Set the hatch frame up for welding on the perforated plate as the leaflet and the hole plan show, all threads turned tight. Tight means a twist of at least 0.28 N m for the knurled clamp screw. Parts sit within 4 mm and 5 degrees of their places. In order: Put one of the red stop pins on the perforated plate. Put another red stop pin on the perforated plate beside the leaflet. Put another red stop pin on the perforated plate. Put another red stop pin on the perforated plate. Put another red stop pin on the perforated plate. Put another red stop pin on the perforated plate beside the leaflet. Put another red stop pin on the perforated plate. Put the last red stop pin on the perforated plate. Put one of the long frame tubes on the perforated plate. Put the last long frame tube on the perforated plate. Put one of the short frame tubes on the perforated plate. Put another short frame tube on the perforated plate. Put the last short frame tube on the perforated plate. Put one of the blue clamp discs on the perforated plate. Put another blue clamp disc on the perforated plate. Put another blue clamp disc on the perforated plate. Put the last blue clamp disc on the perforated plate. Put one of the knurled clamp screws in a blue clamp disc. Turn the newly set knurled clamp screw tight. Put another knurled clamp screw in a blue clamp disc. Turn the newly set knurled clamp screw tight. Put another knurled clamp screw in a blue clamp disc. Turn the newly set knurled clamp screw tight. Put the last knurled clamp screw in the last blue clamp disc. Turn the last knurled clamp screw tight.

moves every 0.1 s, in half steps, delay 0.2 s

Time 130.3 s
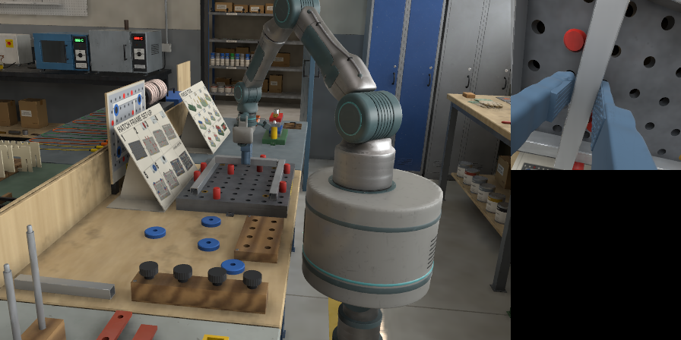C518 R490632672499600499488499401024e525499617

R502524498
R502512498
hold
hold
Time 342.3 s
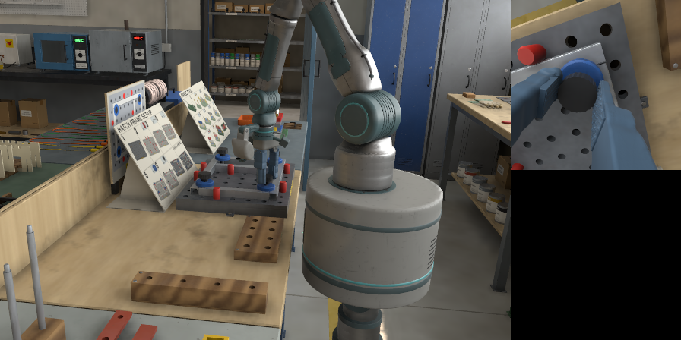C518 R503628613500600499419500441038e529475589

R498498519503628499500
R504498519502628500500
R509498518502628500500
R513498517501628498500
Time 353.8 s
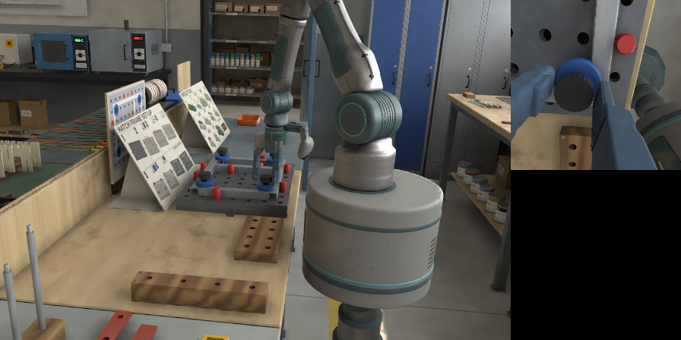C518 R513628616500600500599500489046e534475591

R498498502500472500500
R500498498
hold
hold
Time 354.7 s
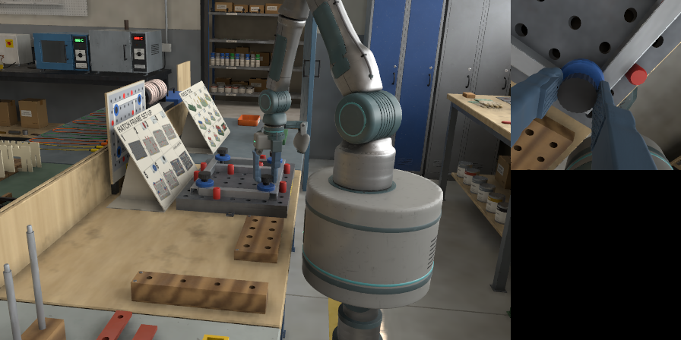C518 R512628618500600500597500525038e533475592

R502498482500588500500
R498498480500612500500
R494498478500626500500
R490498480498628501500
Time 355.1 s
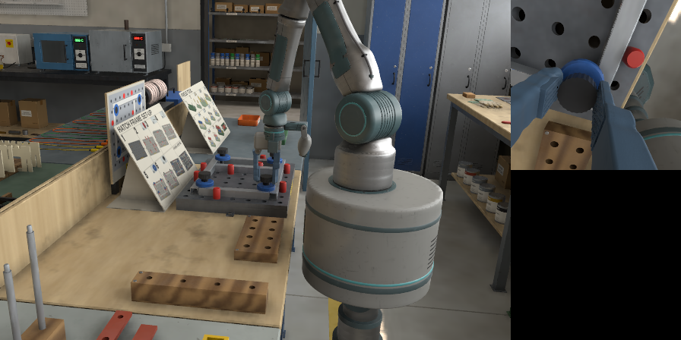C518 R512628615500600501596500472038e533474590

R486498483498628501500
R482498486499628501500
R481498492499630502500
R480498496499628502500
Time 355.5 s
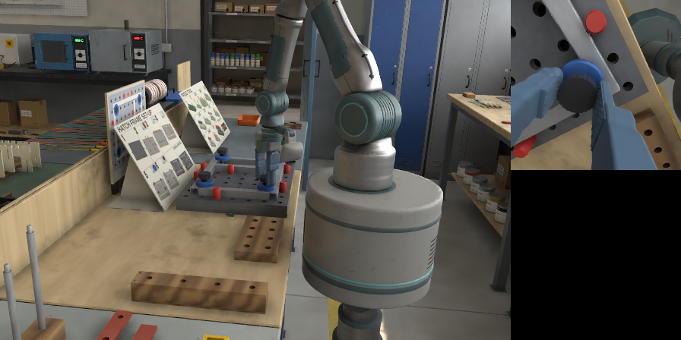C518 R509629612501600501539500408038e531474589

R480498500500628502500
R482498505500628502500
R484498509501628502500
R486498512501628502500
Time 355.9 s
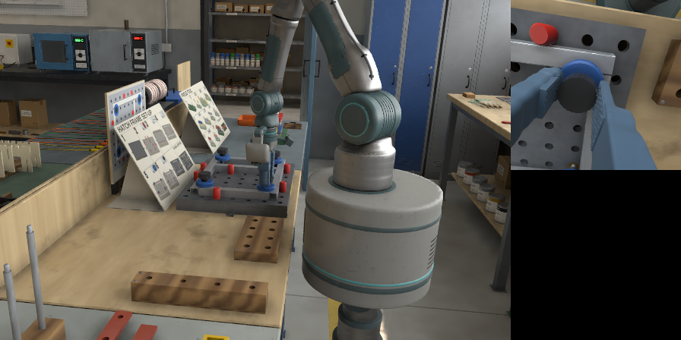C518 R505629612501600500453500412038e529475588

R490498516501628502500
R494498518502628501500
R498498519502628501500
R503498519502628500500
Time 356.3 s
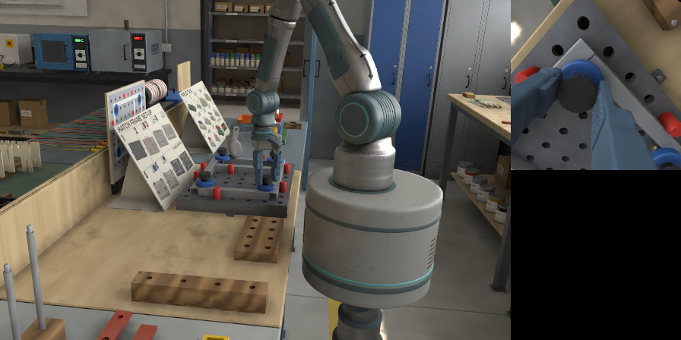C518 R503629615500600499402500481038e528476590

R509498520502628500500
R513498517502628499500
R516498514502628499500
R520498512502628499500
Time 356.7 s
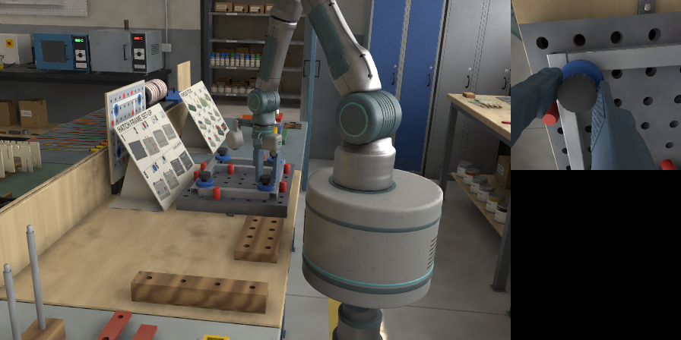C518 R503629619499600500417500556038e529477591

R522498507501628498500
R523498503501624498500
R520498500500602498500
R516498498500576498500
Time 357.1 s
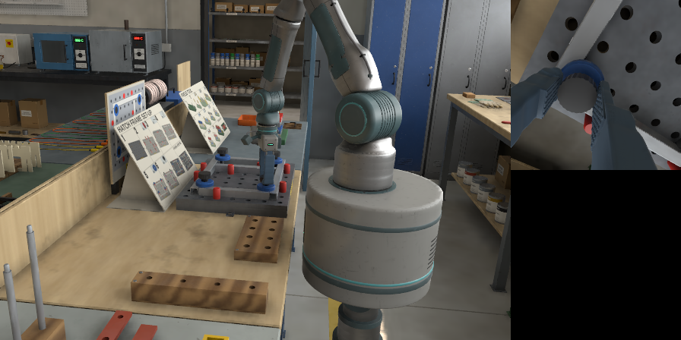C518 R507629621499600500502500600038e531476593

R510498498500540498500
R506498500499516498500
hold
hold
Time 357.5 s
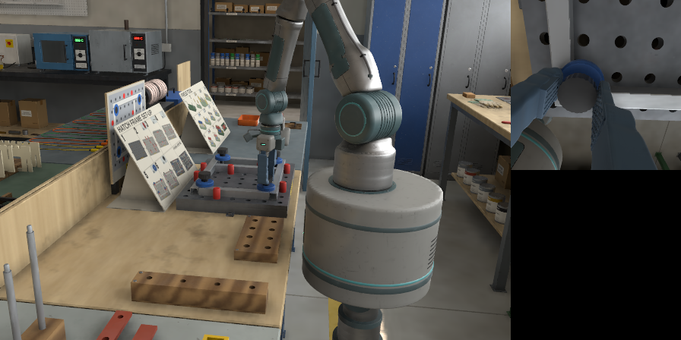C518 R509629621499600500537500593038e532476593

R503498501500498500510
R503498501500498500509
hold
hold
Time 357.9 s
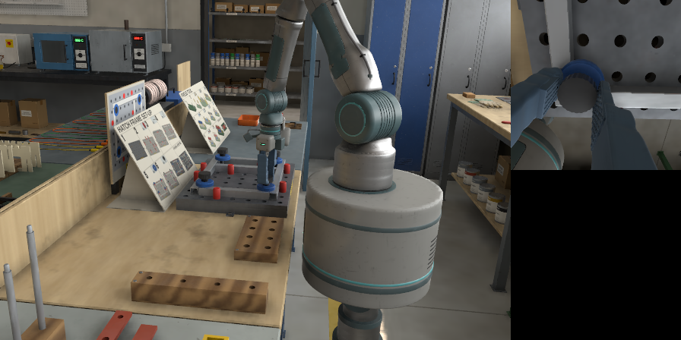C518 R509629621499600500538500593044e532476593

R501496497500494500500
R497496499500474500500
R492498501500448500500
R484498501500414500500
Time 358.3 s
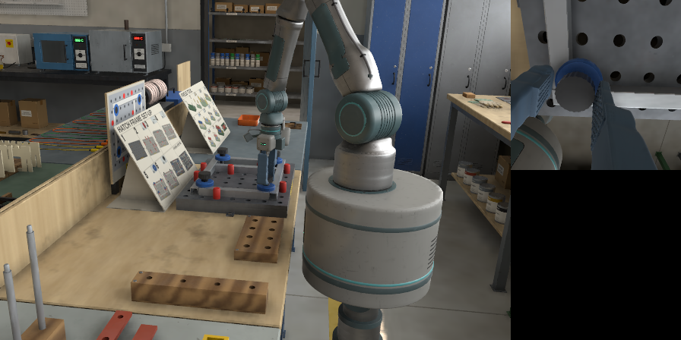C518 R509629621500600500531500595047e532476593

R479498498500388500500
R478498493500374500500
R480498487500372500500
R482498482499372502500
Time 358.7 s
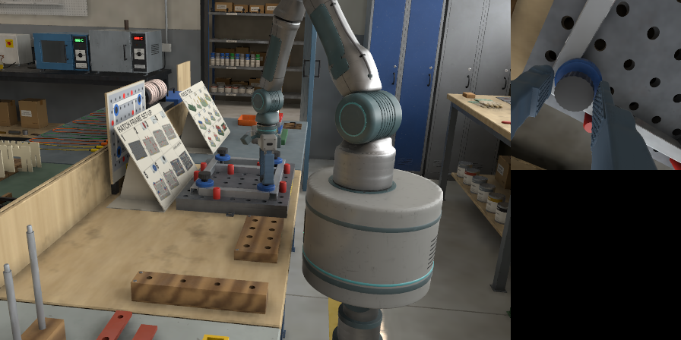C518 R505629621500600500462500593047e530477593

R486496478500372503500
R491498476501372501500
R496498472500372500500
R500498473500372500500
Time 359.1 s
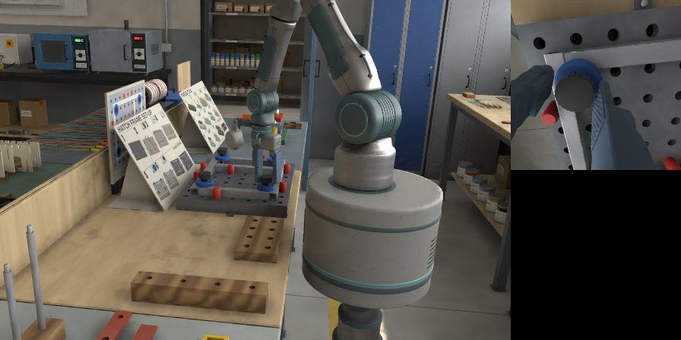C518 R502629618500600501404500529047e528477591

R506498475500372500500
R512498477500372500500
R517498479500372500500
R521496483500372500500
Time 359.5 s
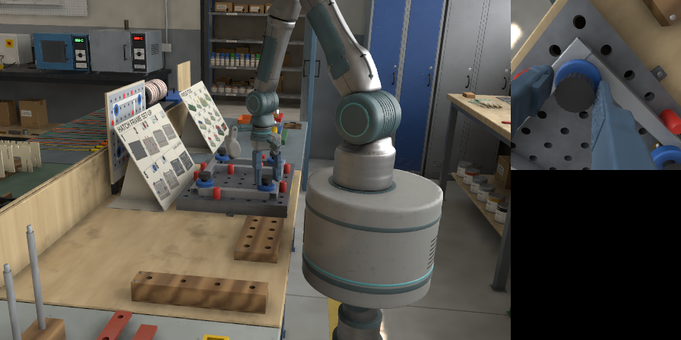C518 R503629613500600501411500453047e528476589

R523498487499372499500
R524498493499372498500
R525498498500372500500
R524498504500372500500
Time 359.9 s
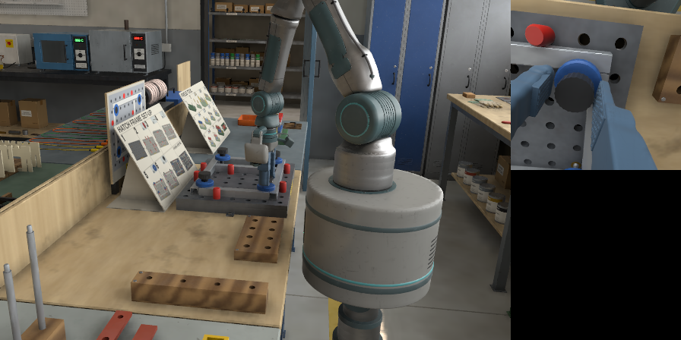C518 R506629611500600500480500402047e529475588

R523498507500372500500
R521498512500370500500
R518498517500372500500
R514498520501372499500
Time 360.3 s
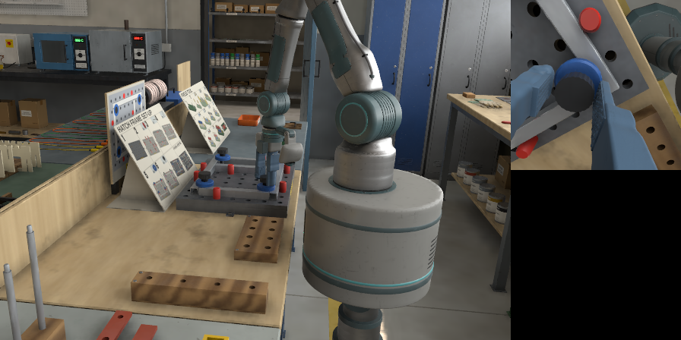C518 R511629612499600500564501423047e532474589

R508498521502376499500
R499496517502396499500
R495498513500422500480
R496498504500458500500
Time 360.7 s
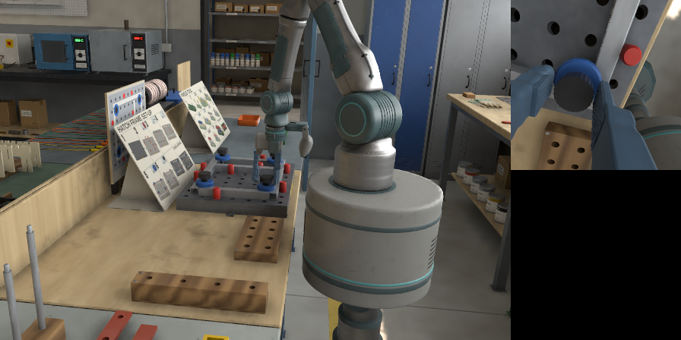C518 R513629617500600500600500506047e534475592

R500498500500484500500
hold
hold
hold
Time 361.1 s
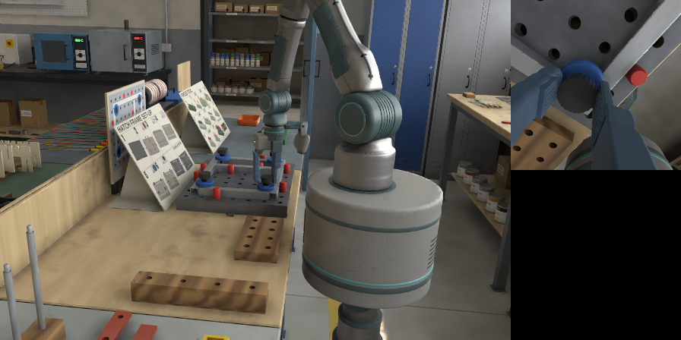C518 R512629618500600500597500526038e533475592

R502496492502526501500
R503498488502554501500
R502498482500588500500
R498498480500610500500
R494498478500624500500
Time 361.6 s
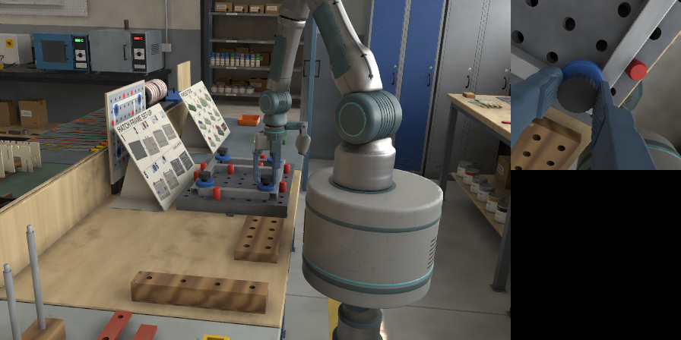C518 R512629617500600500600500509038e533475592

R490498480498626501500
R486498483498628501500
R483498486498628501500
R482498491499628502500
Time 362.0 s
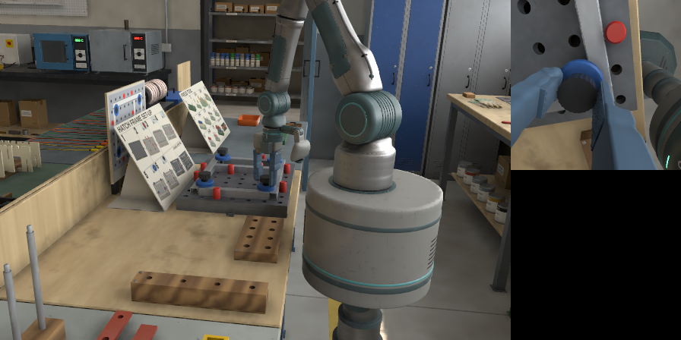C518 R511629613500600501568500427038e531475589

R480498496499626502500
R480498500500626502500
R482498504500626502500
R484498508500626502500
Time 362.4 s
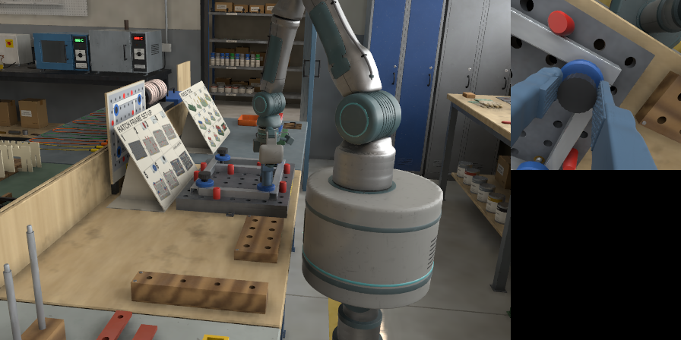C518 R507629611501600500486500401038e529475589

R487498513501626502500
R490498516501628502500
R494498518502628501500
R499498520502626501500
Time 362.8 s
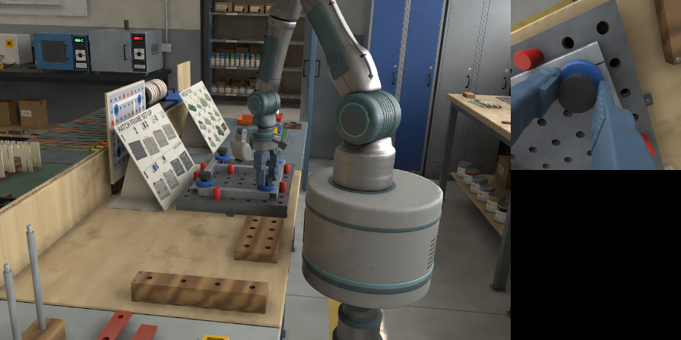C518 R503629614500600500415500447038e528476590

R504498519502626500500
R508498518502626500500
R512498516502622500500
R512496512502602499500
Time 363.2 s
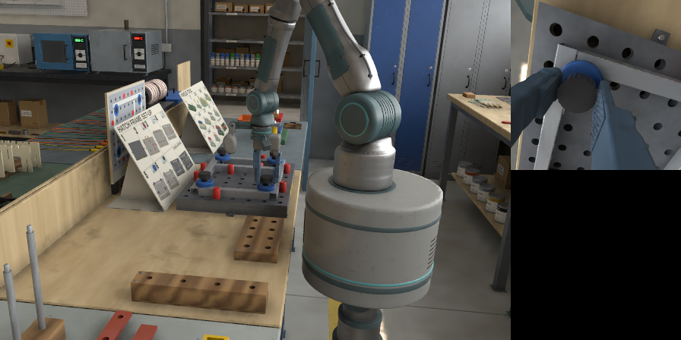C518 R503629618500600499405500532038e529477592

R513496508502576499500
R509496503501544499500
R506498499500520500500
hold
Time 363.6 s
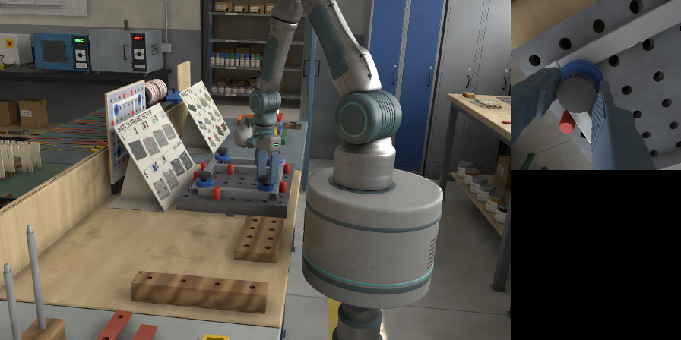C518 R505629620500600500443500582039e530477593

hold
R503498499500518500500
R507498500500536500500
R509498501500548500500
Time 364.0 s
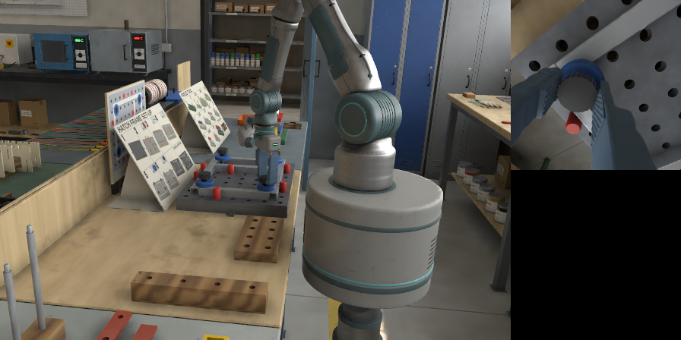C518 R505629620500600500446500584038e530477593

R509496500500548500500
R505496498500532500500
hold
R502498499502506501500
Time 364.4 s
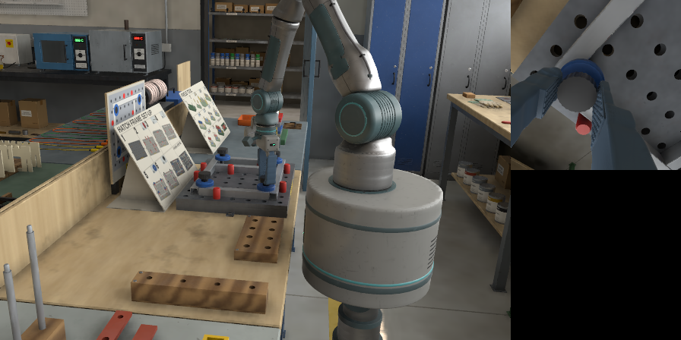C518 R506629621500600500471500596039e531477593

hold
hold
hold
R501498498500504500510
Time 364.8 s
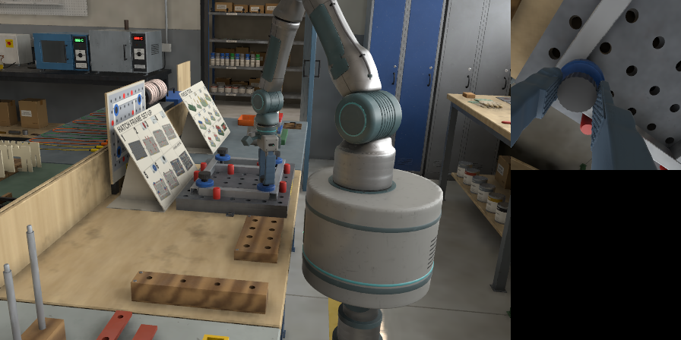C518 R506629621500600500474500596038e531477593

hold
hold
hold
hold
hold
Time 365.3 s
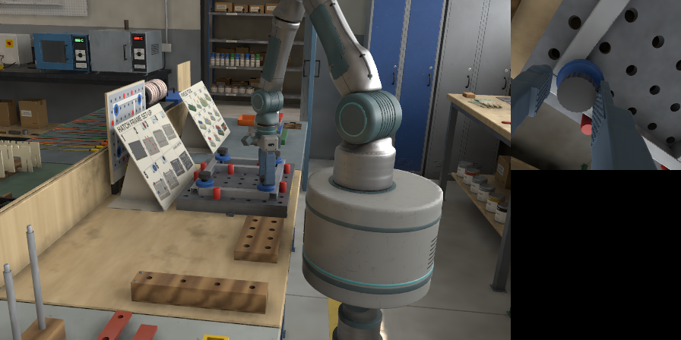C518 R506629621500600500475500597049e531477593

R502496499
R502496501
R500486500
R500468500
R500442498502500500536
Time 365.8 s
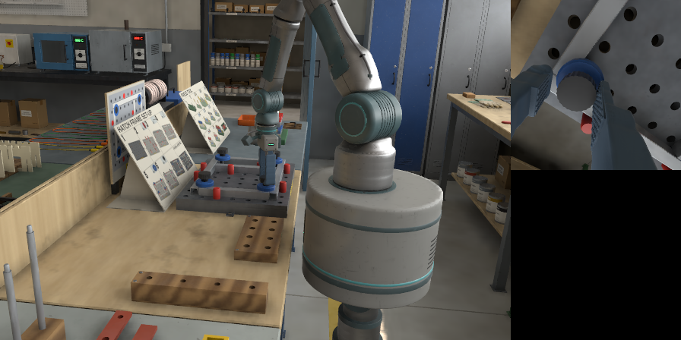C518 R506628621500600500475500597049e531477593

R501418498
R500404498
R501400498
R501400498
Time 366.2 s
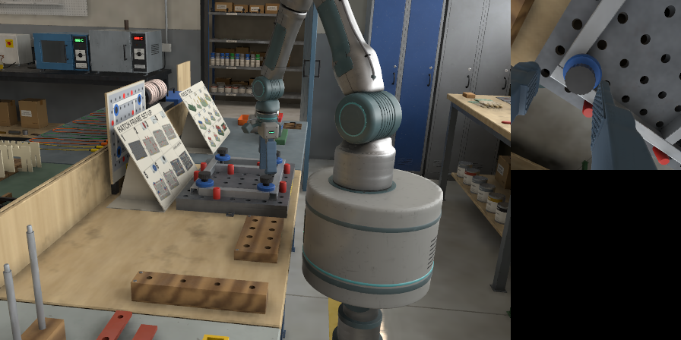C518 R506617621499600501475499597072e537471586

R501400498
R501412498
R501432498
R501458498
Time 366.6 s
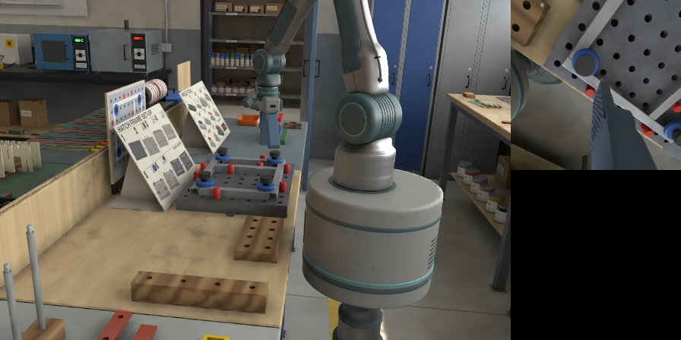C518 R506595621499600501475499597085e550462571

hold
hold
hold
hold
